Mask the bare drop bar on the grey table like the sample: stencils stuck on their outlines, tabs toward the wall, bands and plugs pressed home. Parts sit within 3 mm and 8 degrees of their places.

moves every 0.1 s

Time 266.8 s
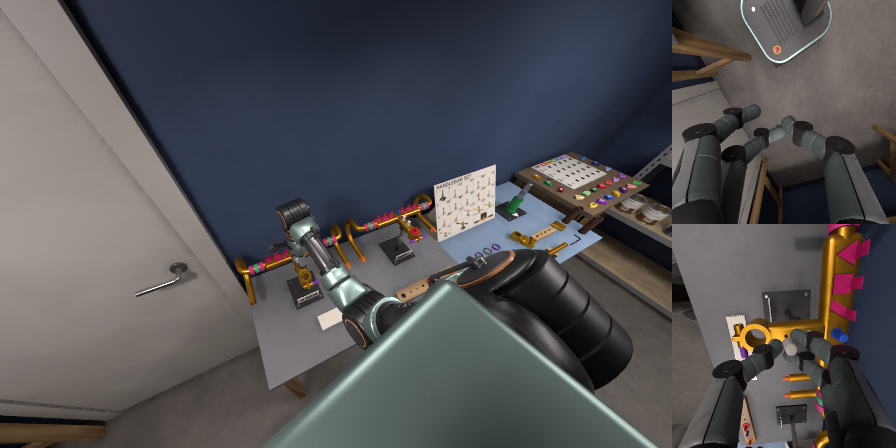C547 R471665362492600500458496590003t500491646i512515649m488506646e523628302 L427691223503600500503500400008t500506644i512467646m488495645e465619155 E462547

R504501502483500520500
R505501501482500520500
R504502500482500520500
R503502500482500520500
R502503500484500519500
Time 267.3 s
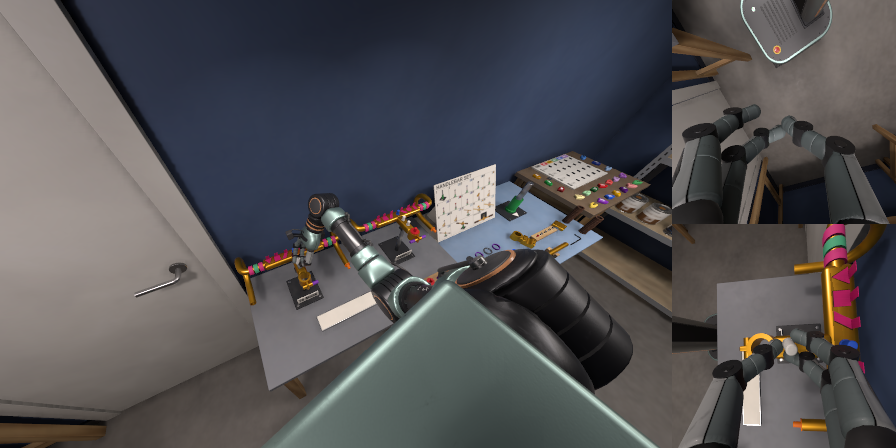C547 R471666362459587471457510590003t500491646i512515649m488506646e539626314 L426690222503600500503500400008t500506644i512467646m488495645e464619154 E462547

R502501500489500513500
hold
hold
hold
hold
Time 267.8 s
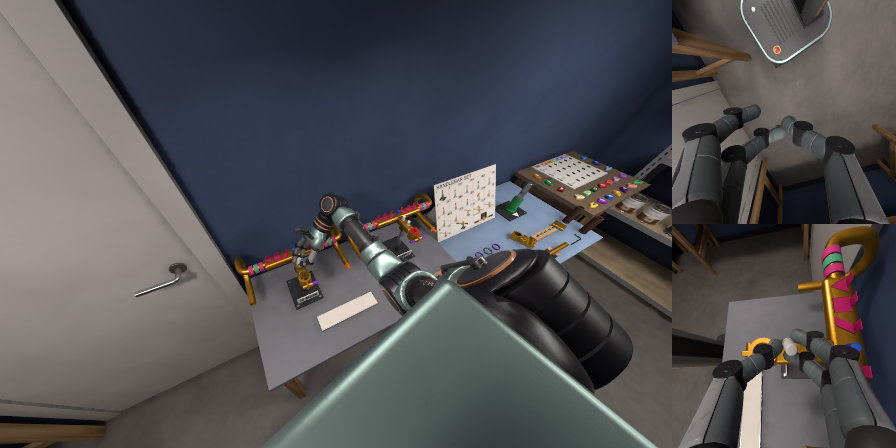C547 R471666362450578463455513588003t500491646i512515649m488506646e543625316 L426690222503600500503500400008t500506644i512467646m488495645e464619154 E462547

hold
R500499499
hold
hold
hold
R501500499498500503500
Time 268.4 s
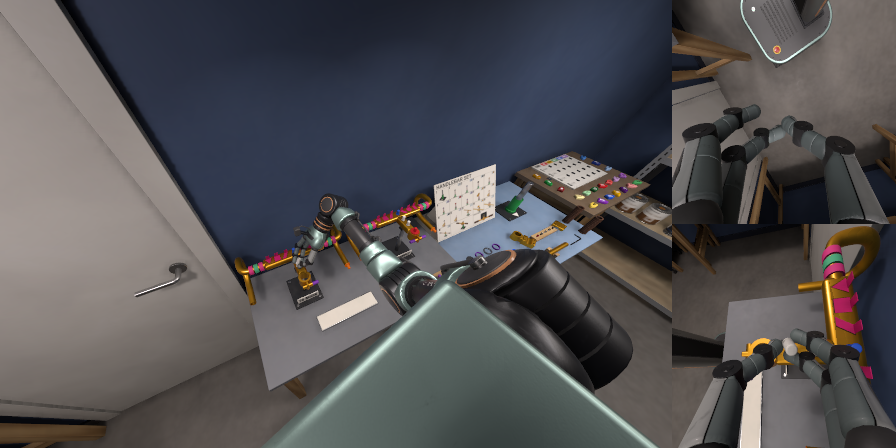C547 R471666362450578463455513588003t500491646i512515649m488506646e543625316 L426690222503600500503500400008t500506644i512467646m488495645e464619154 E462547

R501502500496500506500
R502503500496500505500
R501502500
R501503499
R501505499
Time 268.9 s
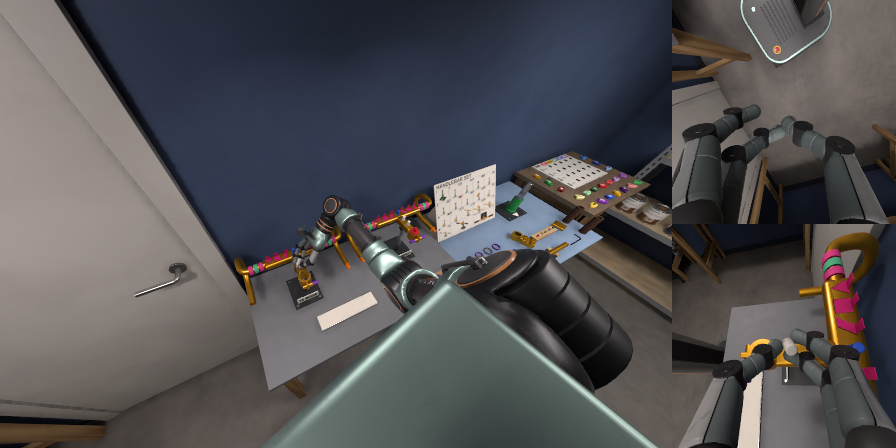C547 R471668362446573460454515588003t500491646i512515649m488506646e543624317 L426690222503600500503500400008t500506644i512467646m488495645e464619154 E462547

R502506500
R502506501
R502504501
R502502500
Rt500501498m500507501
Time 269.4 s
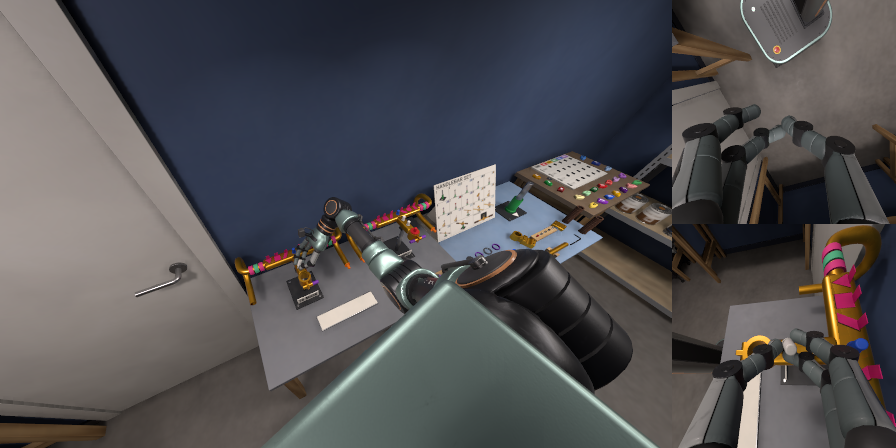C547 R471670363445573460454514588002t500491646i512515649m488505646e543624318 L426690222503600500503500400008t500506644i512467646m488495645e464619154 E462547

hold
Rt500501497m500507501
Rm500509502
Rt500502499m500511503
Rt500502501
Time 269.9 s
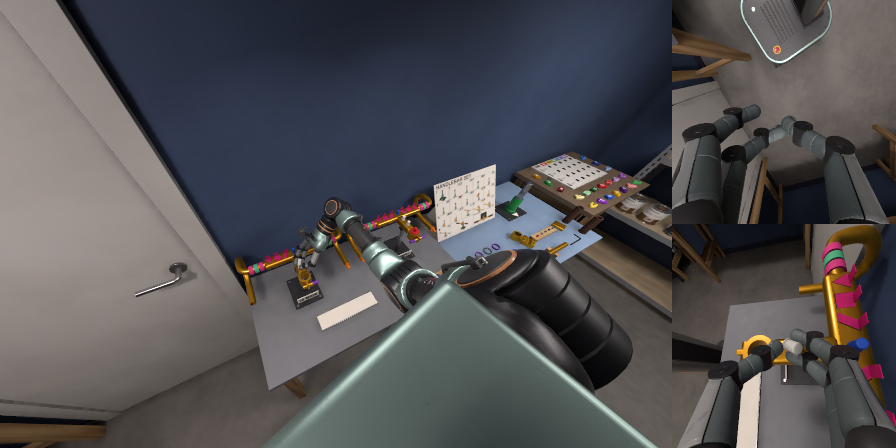C547 R471670363445573460454514588004t500491644i512515649m488509645e543624318 L426690223503600500503500400008t500506644i512467646m488495645e464619155 E462547

R501501500t500503502m500507503
R501498500t500504502m500504503
R500494500t500503502m500501502
R500489499t500502501m500499502
R500486498t500500499m500497500
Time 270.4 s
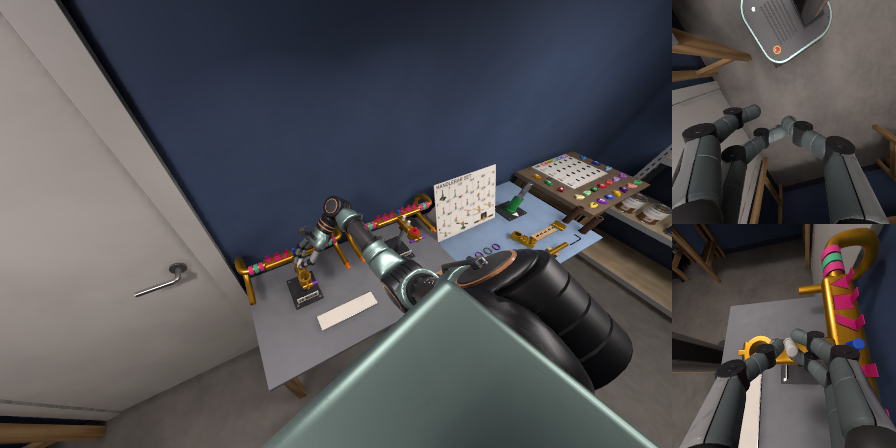C547 R471668362446574460454515588005t500492648i512516649m488512648e544624317 L426690222503600500503500400008t500506644i512467646m488495645e464619154 E462547

R500488498t500497497m500498499
R500491498
hold
Rt500502500i500497499
Rt500505500i500497499
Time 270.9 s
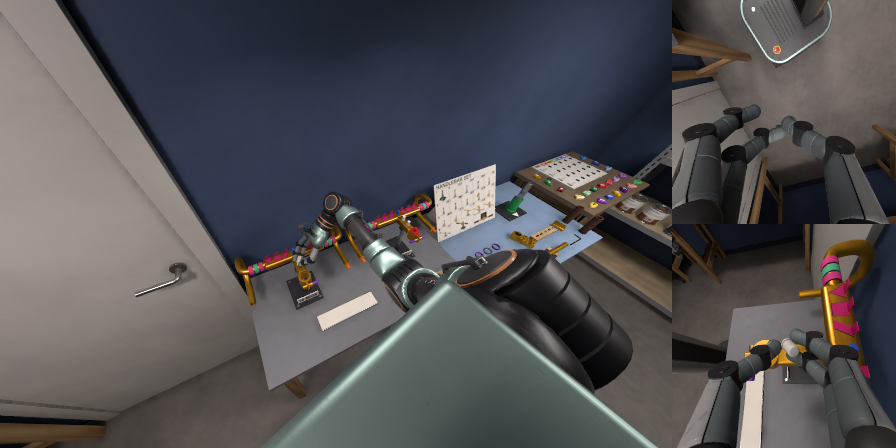C547 R471664362446574460454515588006t500489645i512514649m488510647e544624318 L426690222503600500503500400008t500506644i512467646m488495645e464619154 E462547

Rt500506501i500496499
Rt500507500
R501498499503495500500t500506499
R500498500506490500500t500505497m500499499
R499498501509483500500t500502496m500498499
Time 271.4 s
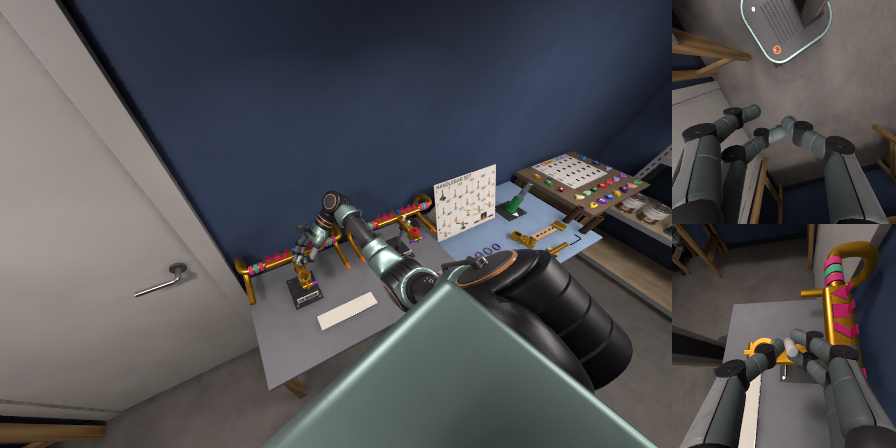C547 R471664362448575459449511585003t500493647i512515649m488511647e543623319 L426690222503600500503500400008t500506644i512467646m488495645e464619154 E462547

R498499501512478500500t500497497m500497499
R498499501515473499500
R498499501517469499500
R498499501520465499500t500502502m500502501
R499501500521464500500t500505501m500503501
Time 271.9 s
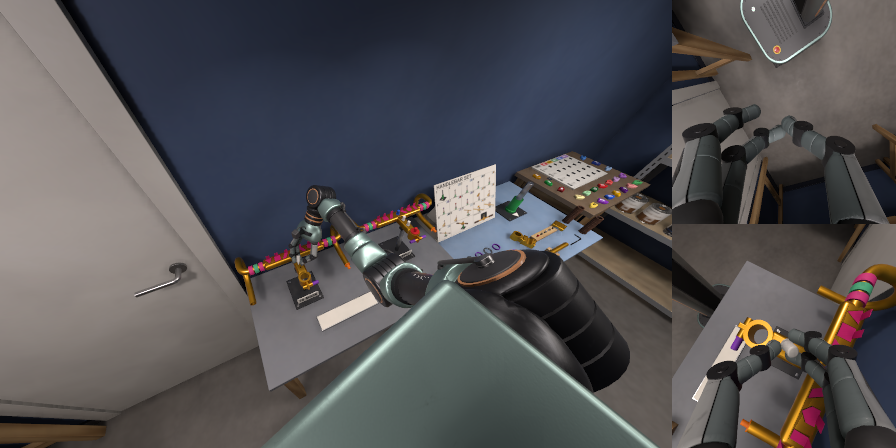C547 R471665364469587460414493551004t500489645i512513648m488508646e532621320 L427690222503600500503500400008t500506644i512467646m488495645e464619154 E462547

R499502499521463500500t500505502m500504502
R499503498520463499500t500506500m500504501
R499504498519465499500t500506499
R499505498518468499500t500505497m500500499
R500505498516472500500
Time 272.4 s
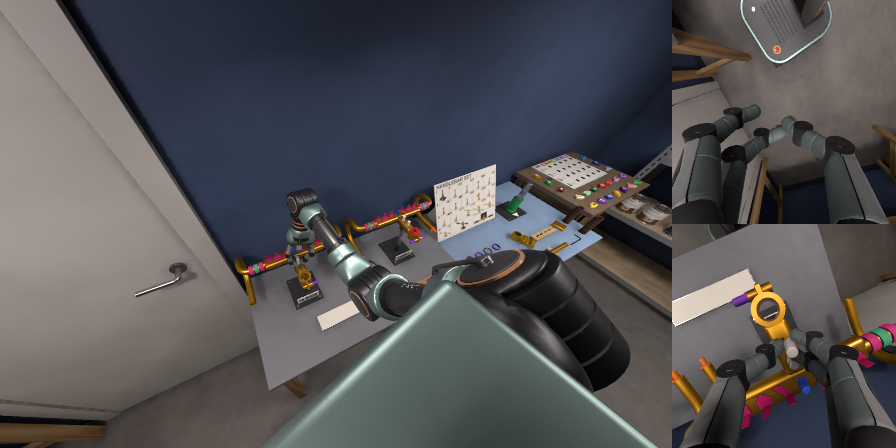C547 R471667364490598480402487488004t500493647i512515649m488513647e523624312 L427690222503600500503500400008t500506644i512467646m488495645e464619154 E462547

R501504498513477500500
R501503499509483500500
R501502499506489499500
R501501500503494500500
R501500500501498500500
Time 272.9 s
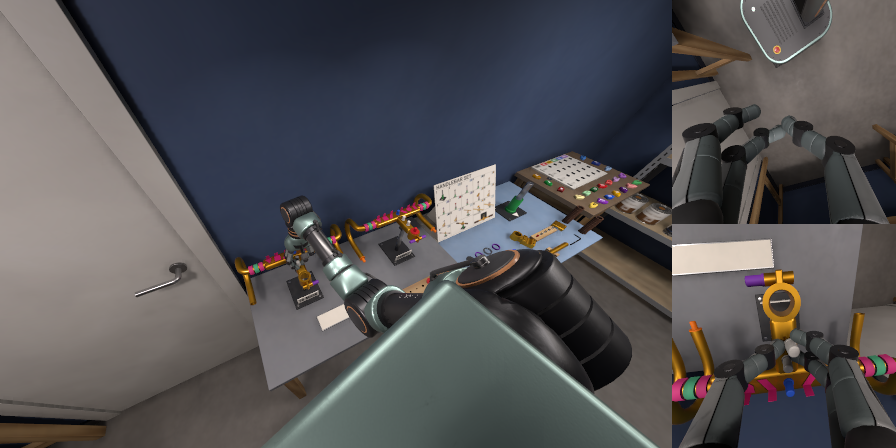C547 R471669364494600493409491460003t500493646i512515649m488512647e522626306 L427690222503600500503500400008t500506644i512467646m488495645e464619154 E462547

R501499499
hold
R501499499
R502500500496500501500
R503500501493501501500
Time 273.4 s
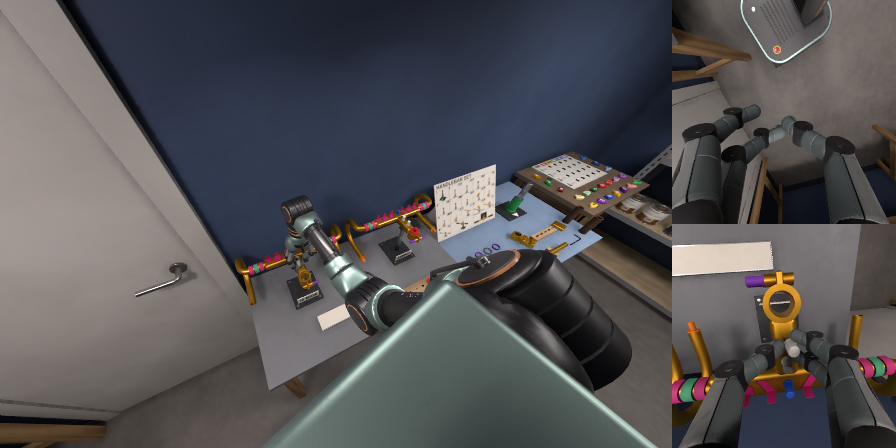C547 R471669364493599490409489460003t500493646i512515649m488512647e522626307 L427690222503600500503500400008t500506644i512467646m488495645e464619155 E462547

R503501501494501501500
R502501501
R501502499
R501502499
R501503498
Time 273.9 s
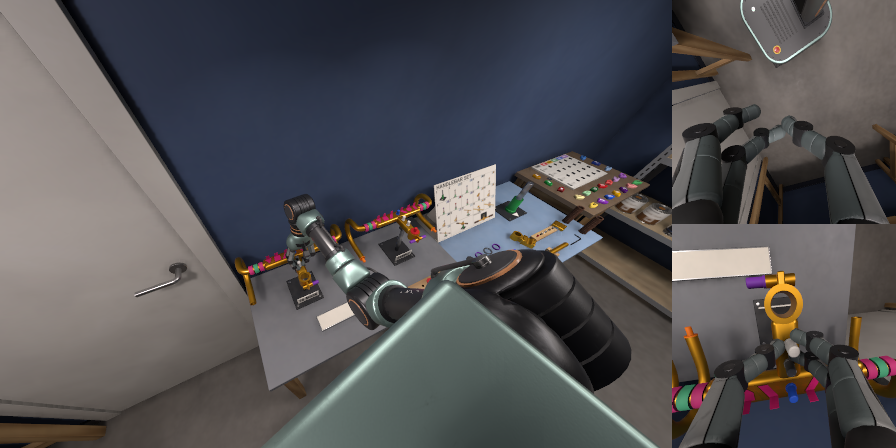C547 R471671364492599486409487461003t500493646i512515649m488512647e523625309 L427690222503600500503500400008t500506644i512467646m488495645e464619154 E462547

R501502499
R501502499
hold
Rt500497500m500496500
Rt500495500m500494500
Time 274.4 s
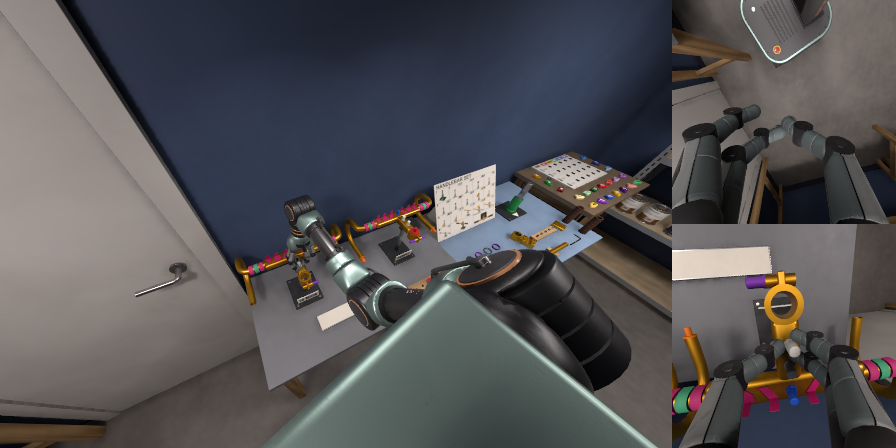C547 R471671364492599486409487461003t500492645i512515649m488511647e523625309 L426690222503600500503500400008t500506644i512467646m488495645e464619154 E462547

Rt500493500m500493499
Rt500494500m500493498
Rt500491500i500503500m500500499
Rt500492501i500506501m500506500
Rt500498501i500507501
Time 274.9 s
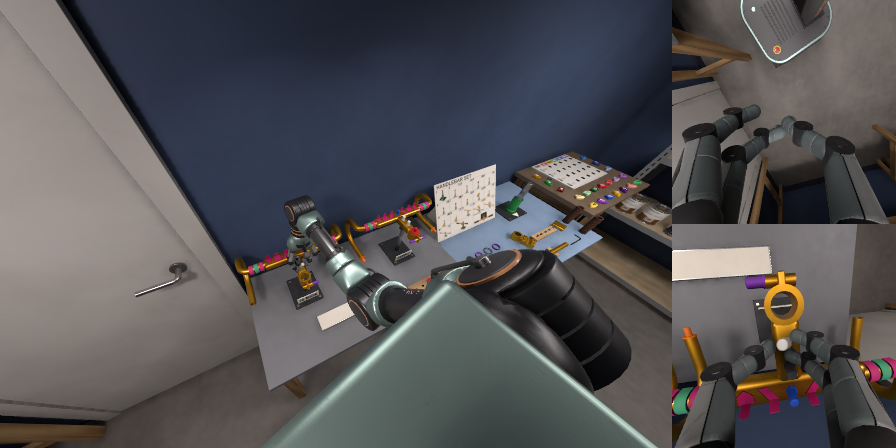C547 R471672364492599486409487461014t500481645i512516649m488509646e523625309 L427690222503600500503500400008t500506644i512467646m488495645e464619154 E462547

Rt500504501i500503500m500506501
Rt500506500i500500499m500503501
hold
Ri500499499
hold
hold
Rm500499500
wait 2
Rt500494500i500501499m500506500
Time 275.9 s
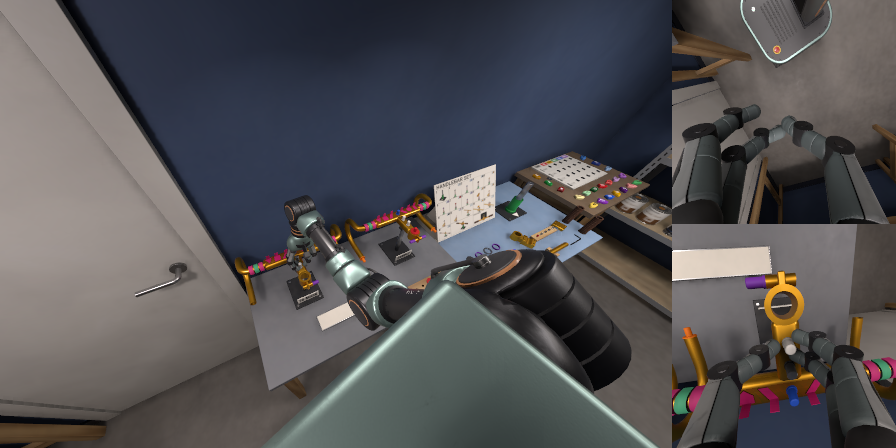C547 R471671364492599486409487461010t500487646i512517648m488512647e523625309 L427690222503600500503500400008t500506644i512467646m488495645e464619154 E462547

R501498500m500507499
hold
R501496499m500502500
R500492499
R500488499501500500500
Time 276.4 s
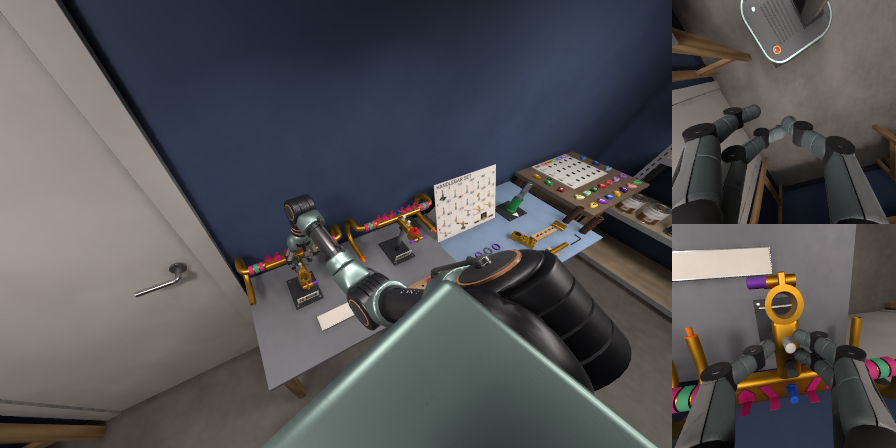C547 R472670364493599486409487461019t500481646i512517647m488519647e523625309 L427690222503600500503500400008t500506644i512467646m488495645e464619154 E462547

R498485500505500498500m500499500
R496486499509500495500
R495490498510501495500
R496494498508501496500
R498498499505500497500
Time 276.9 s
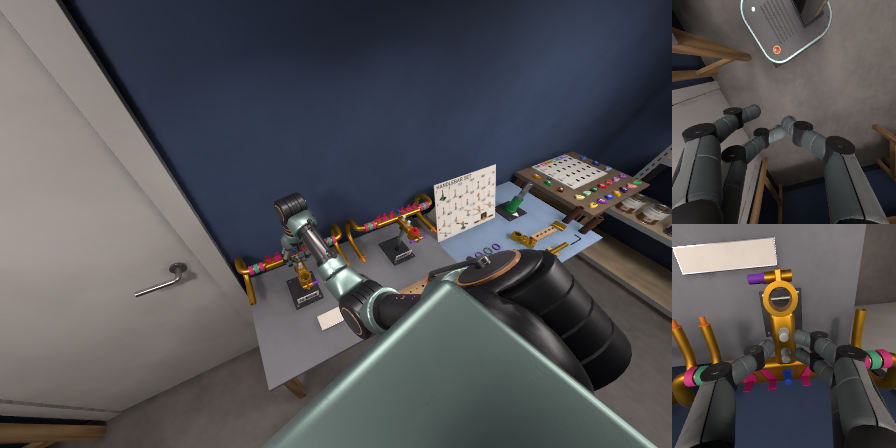C547 R470665364498600498408498461019t500481646i512517647m488518647e518626305 L427690222503600500503500400008t500506644i512467646m488495645e464619154 E462547

hold
hold
hold
hold
hold
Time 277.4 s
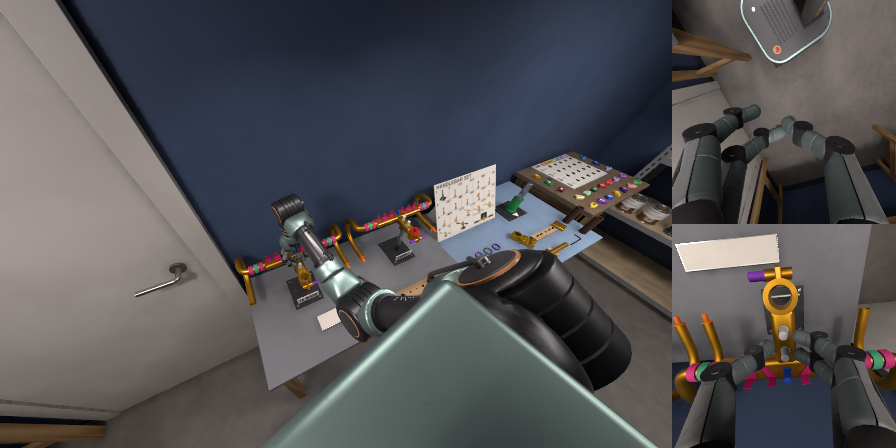C547 R469665364500600500408500460019t500481646i512517647m488518647e517625304 L427690222503600500503500400008t500506644i512467646m488495645e464619154 E462547

Rt500510499i500492499m500502500
hold
Rt500511498i500492498
Ri500492498
hold
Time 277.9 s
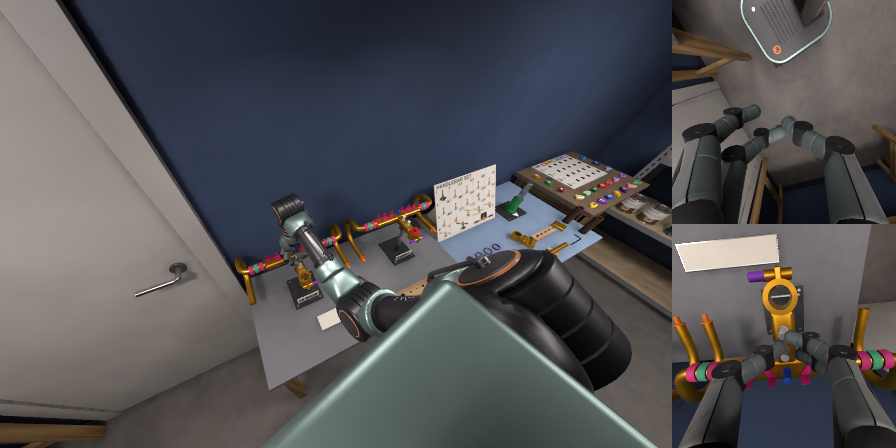C547 R469665364500600500408500460003t500493644i512507645m488520647e517625304 L427690222503600500503500400008t500506644i512467646m488495645e464619154 E462547

hold
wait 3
R501500500
R501502500
R501504499
R501506499
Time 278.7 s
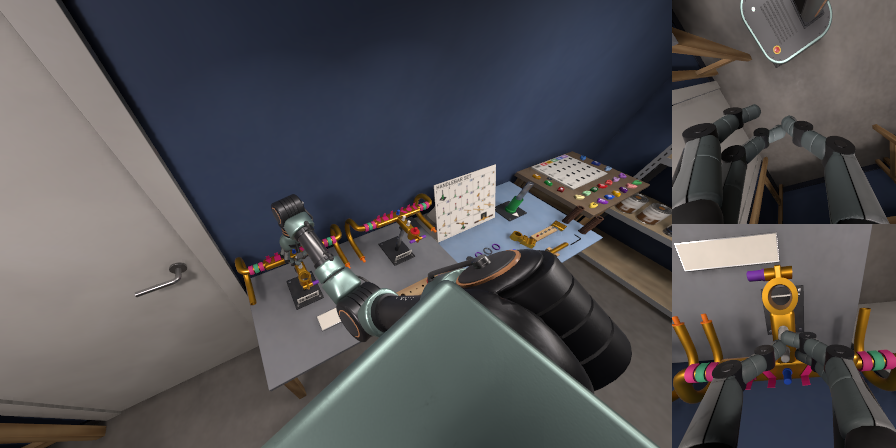C547 R469666364500600500408500460001t500494644i512505644m488520647e518626304 L427690222503600500503500400008t500506644i512467646m488495645e464619154 E462547

R501508499
R501510499
R502514499t500502500i500500502
R502517500t500503500i500501503
R502517500t500504500i500502504
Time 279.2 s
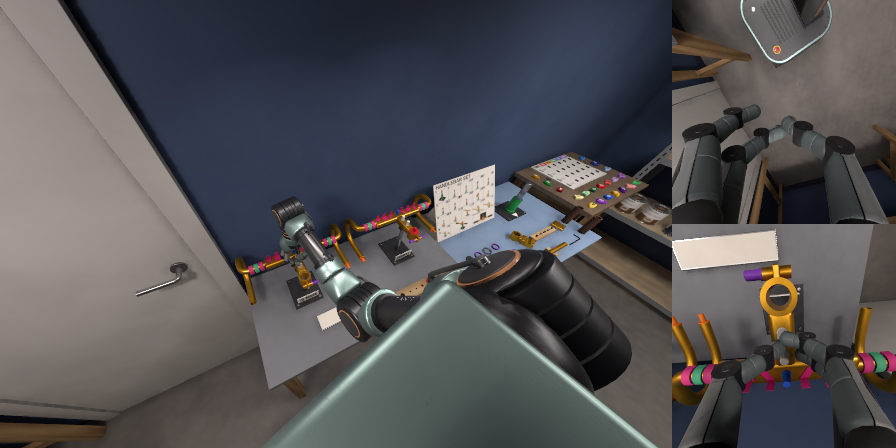C547 R469667366499600501408500460001t500493644i512504643m488520647e517626305 L426691223503600500503500400008t500506644i512467646m488495645e464619156 E462547

Rt500505500i500502505
Rt500506499i500503505
Rt500507498
R503516500t500506498i500503504
R502503499499500500500t500502499i500501501
R505490499500500501500t500499500i500501500m500501500
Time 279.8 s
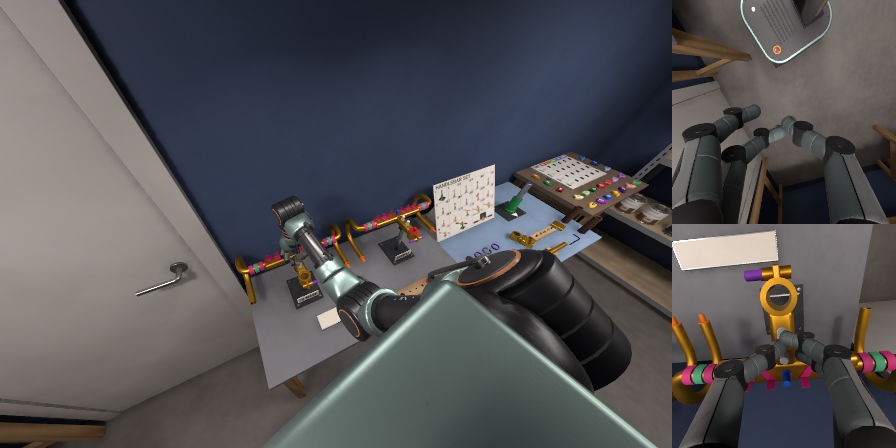C547 R469667366499600501408500460001t500494645i512503645m488520647e517626305 L426691223503600500503500400008t500506644i512467646m488495645e464619156 E462547

R523483502502497504500t500497500i500502499m500503500
R545481505504494506500t500487500i500511500m500508500
R562494503502492505500t500487501i500513502m500506500
R566507504500491503500i500512502m500502500
R565518506498491501500t500495500m500497500
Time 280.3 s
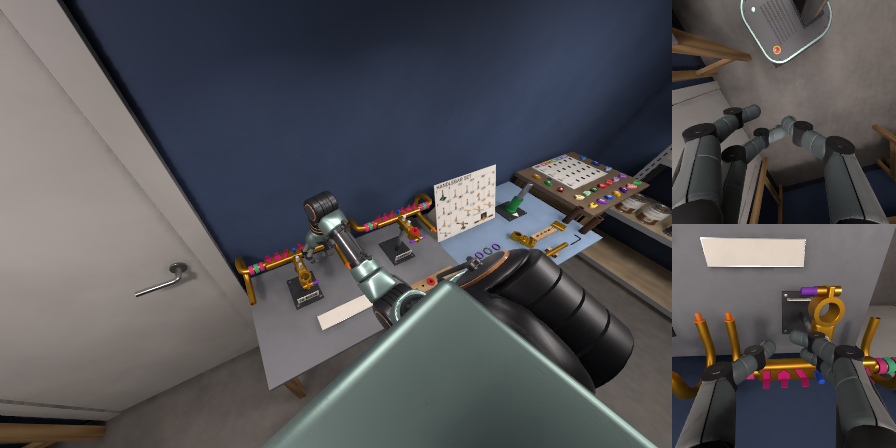C547 R491663367492600503413495451022t500481646i512515646m488526647e542630306 L427690222503600500503500400008t500506644i512467646m488495645e464619155 E462547

R560521507497492500500i500504501m500495500
R559522506497492499500m500495500
R560523505497492499500
R562523504497492499500
R562523504497492500500
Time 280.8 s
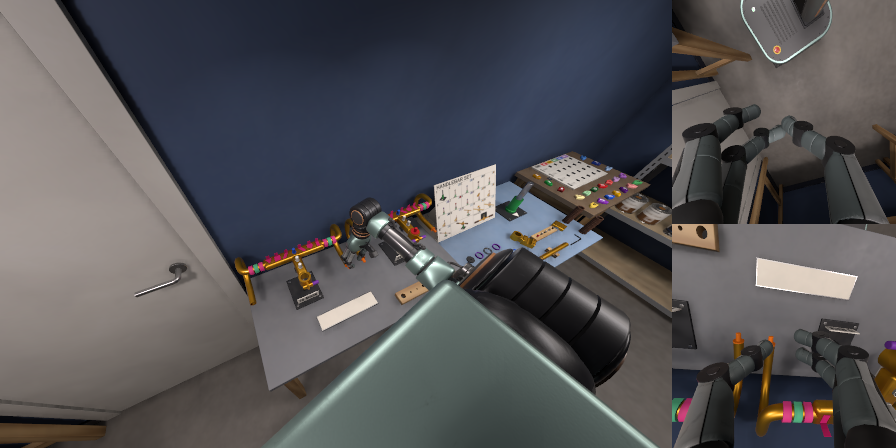C547 R522675369494600496421493439023t500479645i512519647m488520647e576622310 L426690222503600500503500400008t500506644i512467646m488495645e464619154 E462547

R560523504497492500500
R561524504497493499500
R560524504498493499500
R561524503499493500500
R560523503499493500500
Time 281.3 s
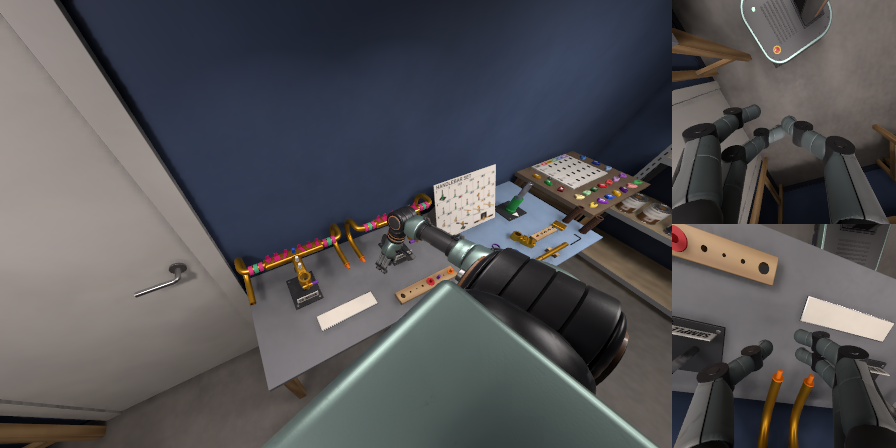C547 R553688371495599491430490430023t500479645i512519647m488520647e595608311 L426690222503600500503500400008t500506644i512467646m488495645e464619154 E462547

R560522502499493500500
R560523502500494500500
R560523502501494500500
R561523502502494500500
R558521502502494500500
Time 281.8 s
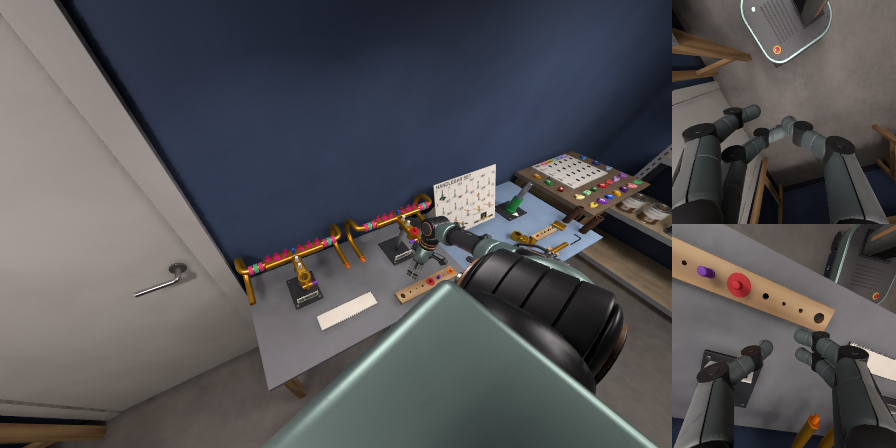C547 R584700373495599491438489422023t500479645i512519647m488520647e600602311 L426690222503600500503500400008t500506644i512467646m488495645e463619154 E462547

R552519501503495500500
R540515500503496500500
R527509499502497499500
R516505498501498499500
R507502499501499499500
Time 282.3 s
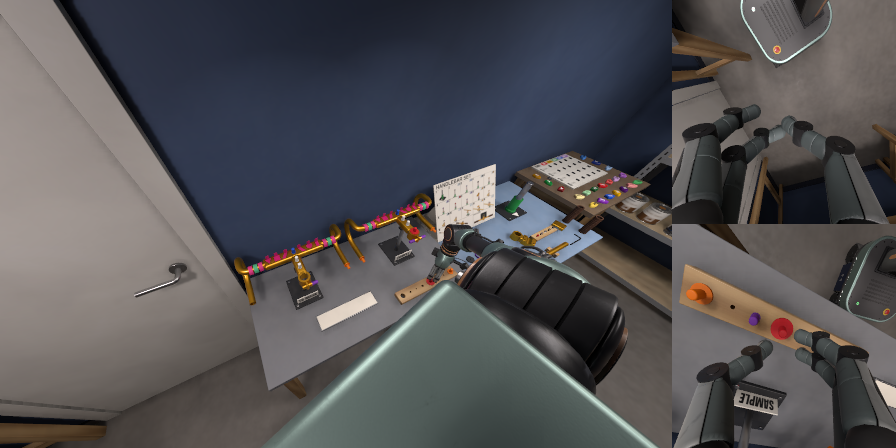C547 R603707373495600493443492418023t500479645i512519647m488520647e598604312 L426690222502600500503500400008t500506644i512467646m488495645e463619154 E462547

hold
hold
hold
R500499499
hold
R499503499
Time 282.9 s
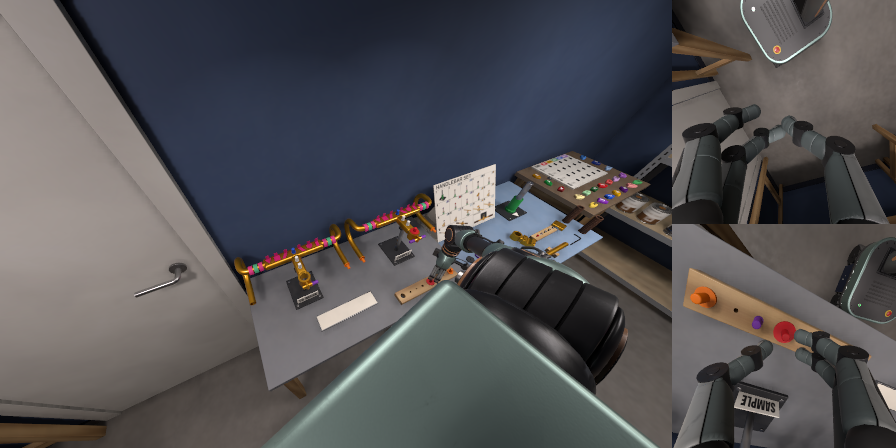C547 R604707373496600494443493418023t500479645i512519647m488520647e598604312 L426690222503600500503500400008t500506644i512467646m488495645e463619154 E462547

R499509500
R499515500
R499516500
R498515499
R499510499
